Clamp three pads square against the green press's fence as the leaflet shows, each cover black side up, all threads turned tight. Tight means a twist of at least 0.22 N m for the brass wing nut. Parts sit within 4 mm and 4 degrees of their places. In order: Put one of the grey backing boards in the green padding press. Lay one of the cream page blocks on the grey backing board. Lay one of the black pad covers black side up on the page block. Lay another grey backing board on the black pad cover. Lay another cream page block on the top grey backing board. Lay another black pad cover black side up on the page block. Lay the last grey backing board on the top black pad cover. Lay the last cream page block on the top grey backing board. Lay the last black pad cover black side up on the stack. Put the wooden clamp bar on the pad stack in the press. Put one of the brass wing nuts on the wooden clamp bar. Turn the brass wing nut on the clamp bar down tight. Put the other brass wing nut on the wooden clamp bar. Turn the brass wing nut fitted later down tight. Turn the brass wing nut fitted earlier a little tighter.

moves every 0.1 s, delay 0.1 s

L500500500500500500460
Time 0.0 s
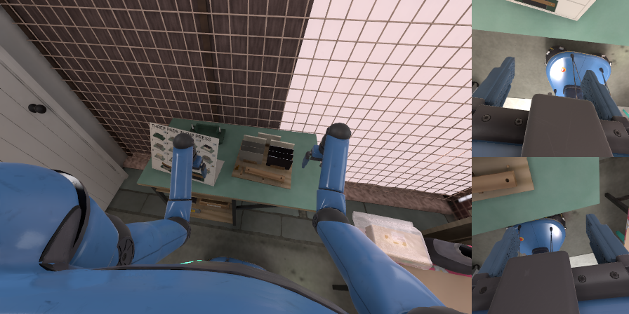C554 R595675362500600500597500476094e574637287 L452689362500600500597500476094e453653286

L500499500501502500460
L500498500502504500460
L500497500503508501500
L500495500503512501460
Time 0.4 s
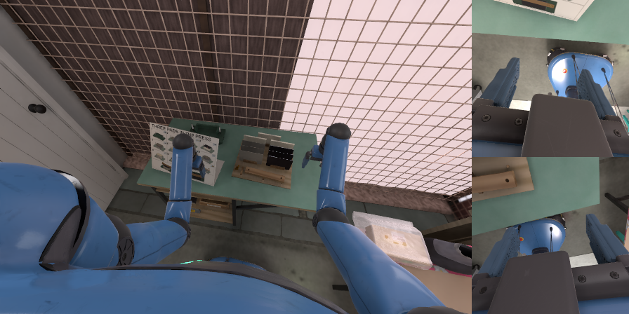C554 R595675362500600500597500476094e574637287 L452688363500600502596501471074e453653285

L500494500502515501467
L499494501502517502500
L500494501502518502500
L500493500502518501500
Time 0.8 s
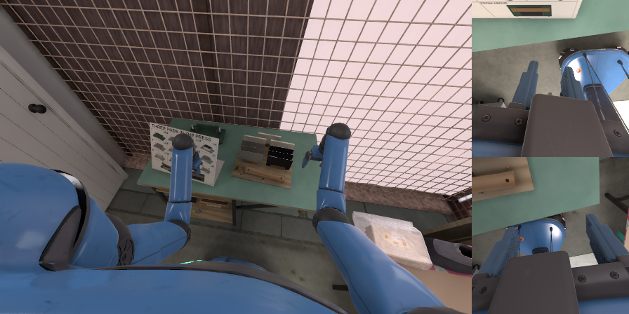C554 R595675362500600500597500476094e574637287 L452686363499600506588504452034e453654284

L500493500502517501500
L499493501502517502500
L500494501502517502500
L500494500503517501500
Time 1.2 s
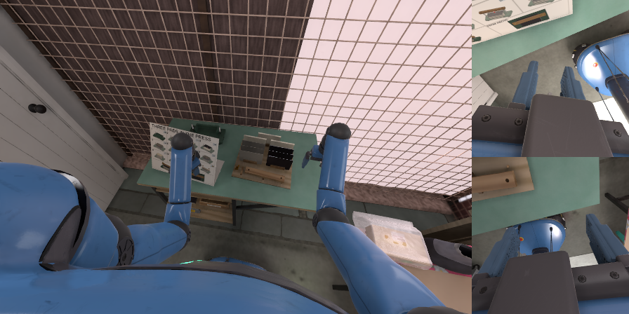C554 R595675362500600500597500476094e574637287 L452683363498600509569508428034e453654283

L500494500503517501500
L500494500502516501500
L500495500501513501500
L500497500501509501500
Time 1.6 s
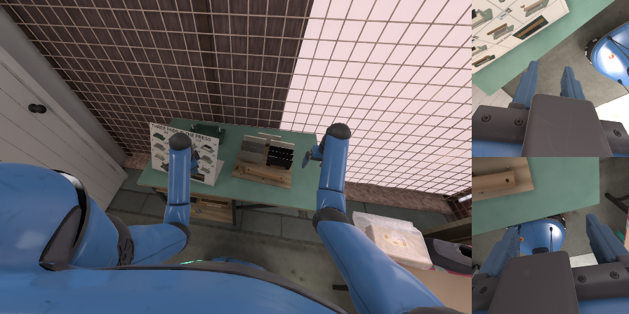C554 R595675362500600500597500476094e574637287 L452680363500599513549512413034e453654282

L500498500
L500499500500501500500
hold
hold
hold
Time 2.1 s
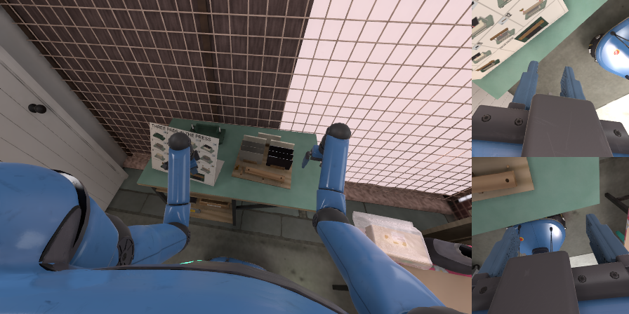C554 R595675362500600500597500476094e573637287 L452679363500599514543513411034e453654282

B501501497
B504503488
B509507475
B513510464
R500501502 B516512454
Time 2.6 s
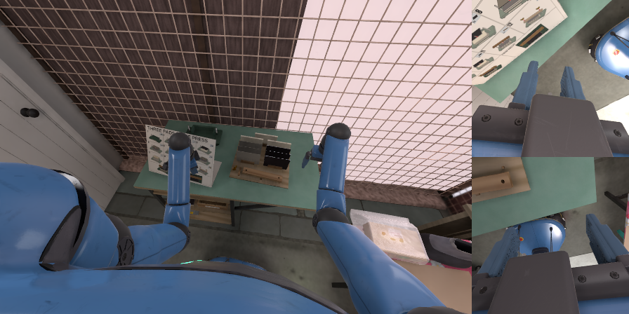C554 R595675362500600500597500476094e574637288 L452679364500599514543513411034e453654283

B520514444
B523516436
B524518431
B525518427
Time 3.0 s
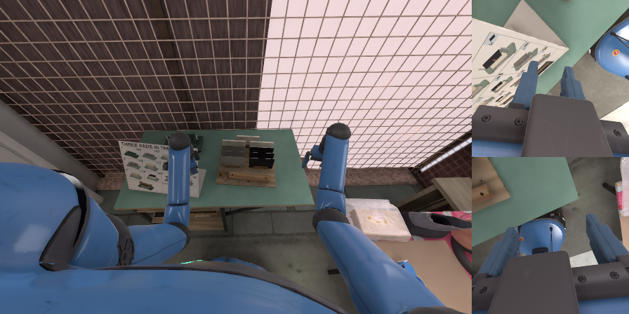C554 R595675362500600500597500476094e575637287 L452679364500599514543513411034e454654285

B527519425
B527519425
B525518428
B524517432
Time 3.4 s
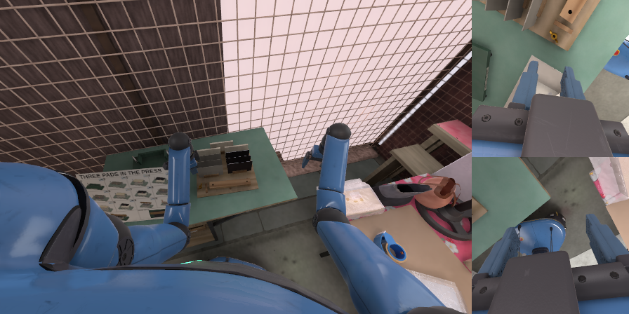C554 R595675362500600500597500476094e574637287 L452679364500599514543513411034e453654283

B522515439
B519513447
B515511456
B511509467
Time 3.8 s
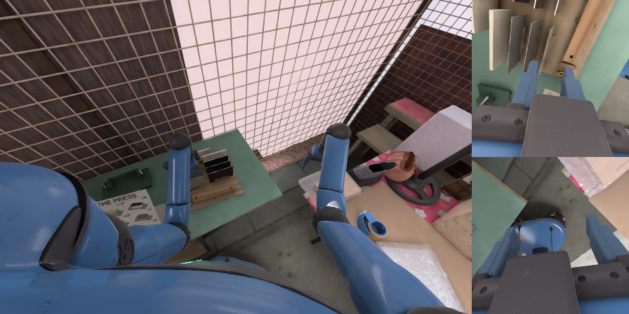C554 R595675361500600500597500476094e574637287 L452680363500599514543513411034e453654282

B507506479
B503503491
hold
hold
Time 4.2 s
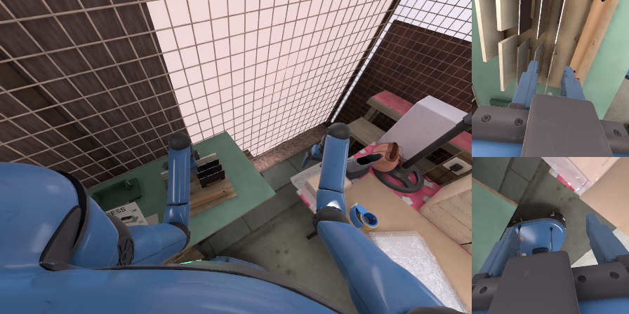C554 R595675361500600500597500476094e574637287 L452680363500599514543513411034e453654282

hold
hold
hold
hold
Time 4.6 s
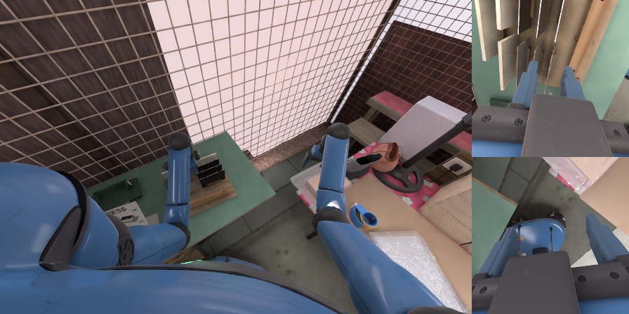C554 R595675362500600500597500476094e573637288 L452679364500599514543513411034e453654283

hold
hold
hold
R500504500e500505500 L500504500e500505500
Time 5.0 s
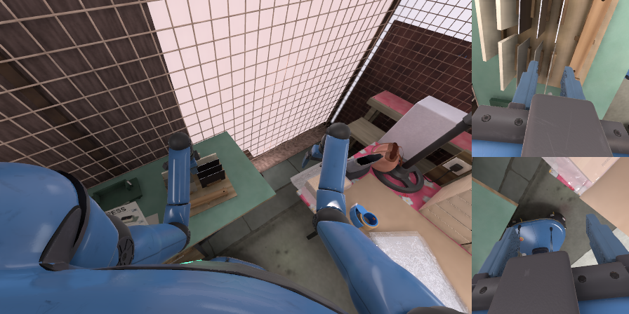C554 R595675361500600500597500476094e574637287 L452680363500599514543513411034e453654282

R500512500e500512500 L500512500e500512500
R500519500e500518500 L500518500e500518500
R500520500e500520500 L500520500e500520500
R500515500e500517500 L500516500e500517500
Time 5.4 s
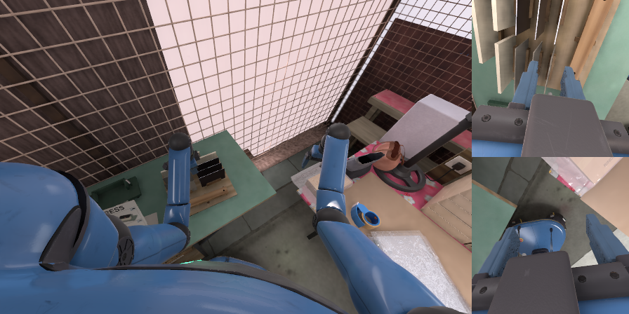C554 R595675362500600500597500476094e573638287 L452680364500599514543513411034e453655282

R500507500e500509500 L500507500e500509501
hold
hold
L500500499
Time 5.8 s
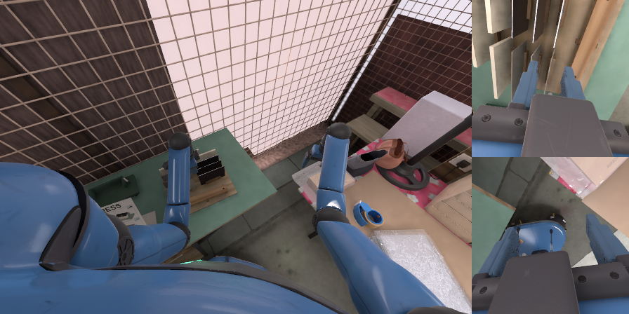C554 R595675362500600500597500476094e573637287 L452679364500599514543513411034e453654282

hold
hold
L496502502
L490505504499500500500
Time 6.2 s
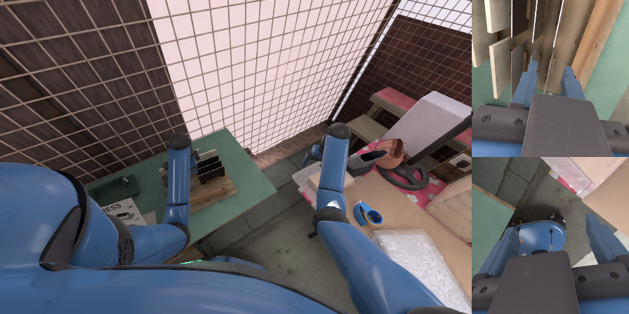C554 R595675362500600500597500476094e573637287 L452680364500599514543513411034e453654282

L480510507497500500500
L470515512496501500500
L464518515495501500500
L461519516495501500500
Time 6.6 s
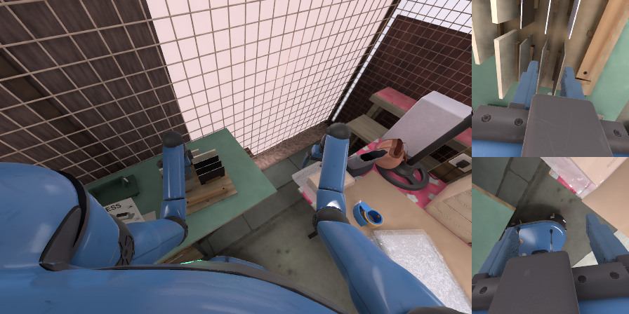C554 R595675362500600500597500476094e573637288 L441685368500600509543508410034e450653286

L461519516495501500500
L464517514495501501500
L473512510497501501500
L483507506
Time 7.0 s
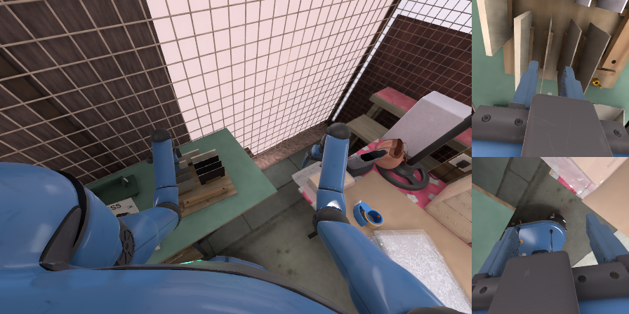C554 R595675362500600500597500476094e574637287 L425693374500600501541501409034e445649296

L492504503499500500500
L497501501
hold
hold
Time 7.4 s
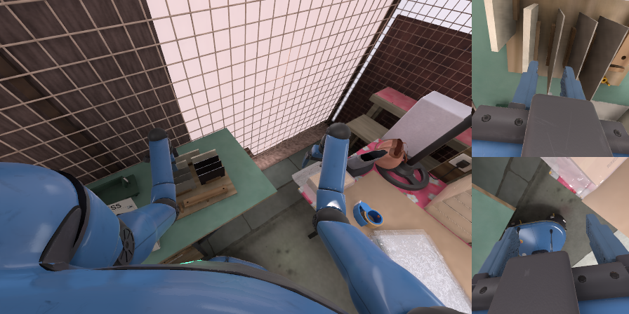C554 R595675362500600500597500476094e574637287 L422695376501600500541499409034e442647300

L499506496501498501500
L498513492501497501500
L498518494
L499520498
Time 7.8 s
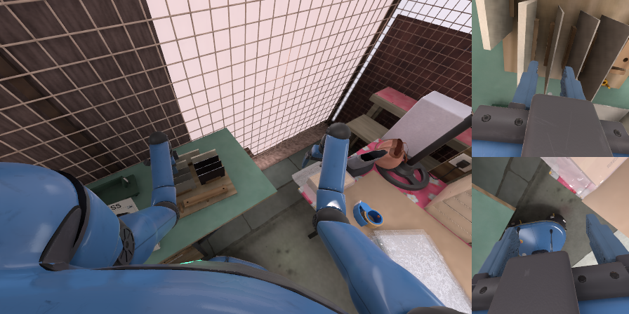C554 R595675362500600500597500476094e574637287 L422698374500600500543500410034e443648297

L500516499
L500510500
L500505500
hold
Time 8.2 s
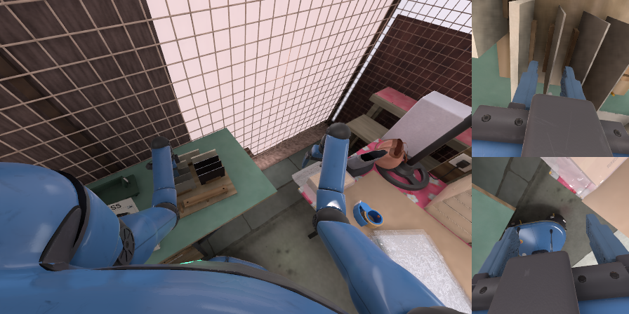C554 R595675362500600500597500476094e574637287 L421705373500600500543500410034e443648296

hold
L500499500500500500466
hold
hold
hold
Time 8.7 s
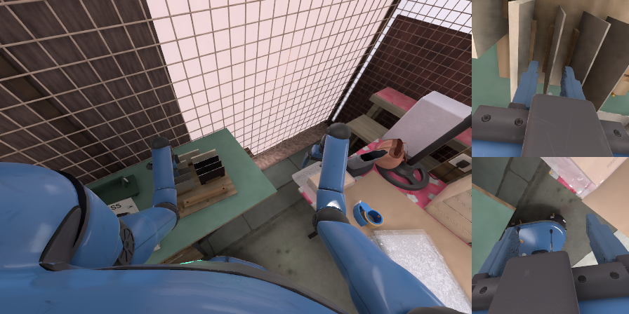C554 R595675362500600500597500476094e574637287 L421705374500600500543501410027e443648296

hold
hold
hold
hold
L500494500
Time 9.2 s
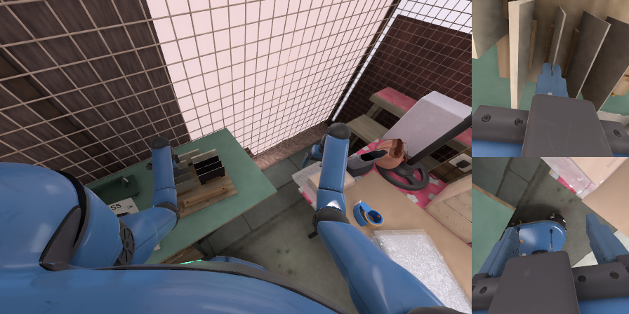C554 R595675362500600500597500476094e574637287 L421705374500600500543500410001e443648296

L500487500
L500476500
L500466499
L500461499
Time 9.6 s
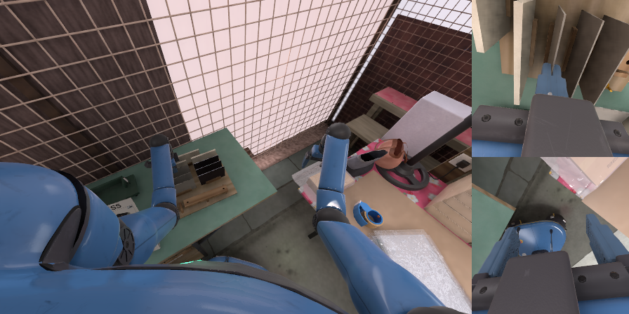C554 R595675362500600500597500476094e574637287 L421699374500600500543501410001e443648296

L500459500501500500500
L499458502506500502500
L497460502511500503500
L488471493510499503500
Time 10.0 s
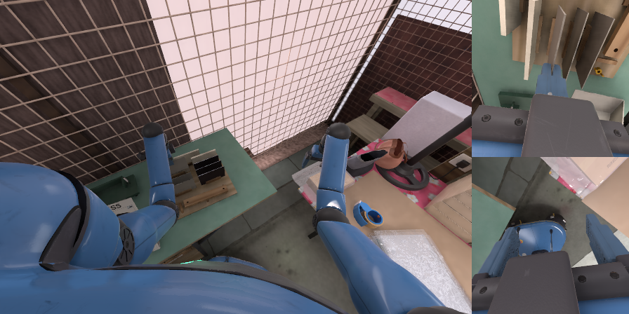C554 R595675362500600500597500476094e574637287 L421681374498600505543505410001e442648298

R500499499 L476484484507499503500
L466494477503499503500
L460501472500499503500
L457504473499498502500
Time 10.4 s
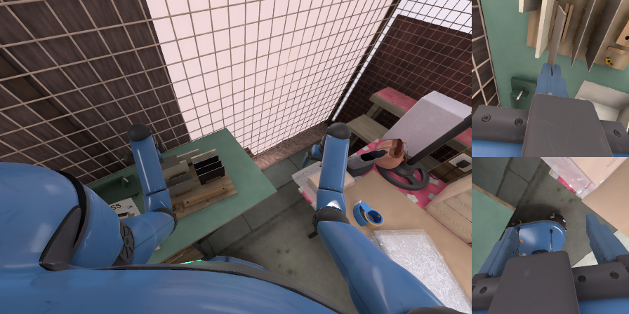C554 R595675362500600500597500476094e573637288 L412672368493598516544517412001e441650292

L456504477498498500500
L455504482497499499500
L453504487497499499500
L451504492498498500500
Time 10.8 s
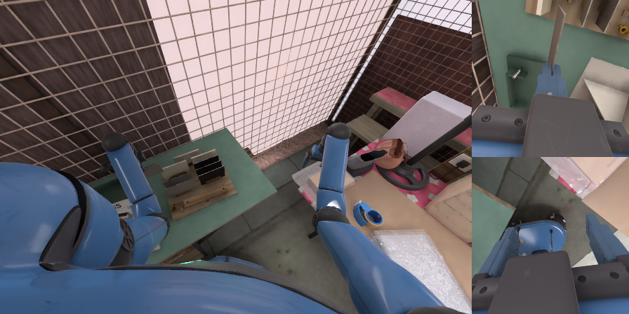C554 R595675362500600500597500476094e574637287 L392674358493599514546515412001e435650288

L450503496500498501500
L449503498502498501500
L448503499504499502500
L449502500504499503500
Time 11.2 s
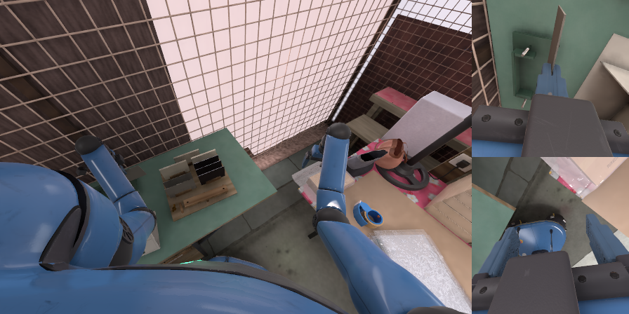C554 R595675362500600500597500476094e574637287 L370676355493599513548515414001e424646292

L449502499504498503500
L448503499504498502500
L449504500504499502500
L455506500503499503500
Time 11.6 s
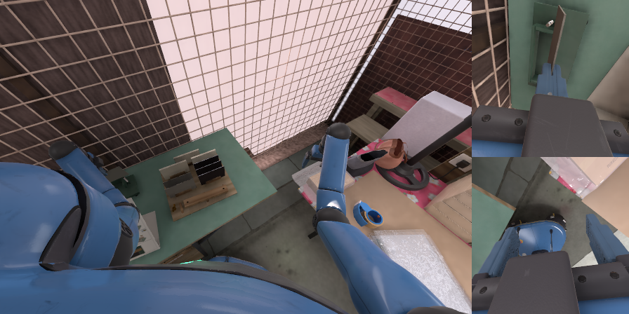C554 R595675362500600500597500476094e573637287 L347678355490598518549521416001e412639294

L462509500503499502500
L476516500502499502500
L491522500
L499519501
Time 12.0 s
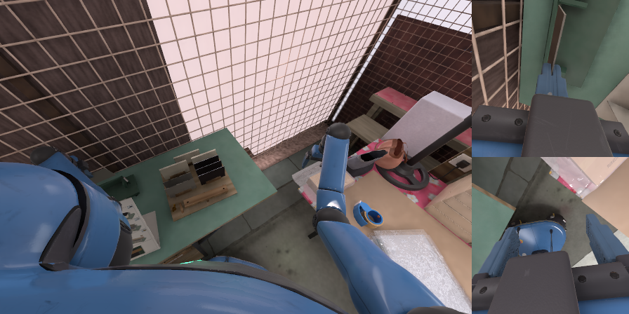C554 R595675362500600500597500476094e574637287 L330683355487597522550525417001e403632295

L500512501
L500506501
hold
hold
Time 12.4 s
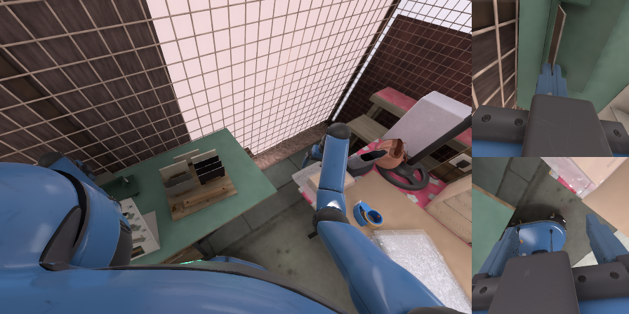C554 R595675362500600500597500476094e573637287 L330689355486597522550526417001e402632295

L502502501
L503506503
L502511503
L500514501
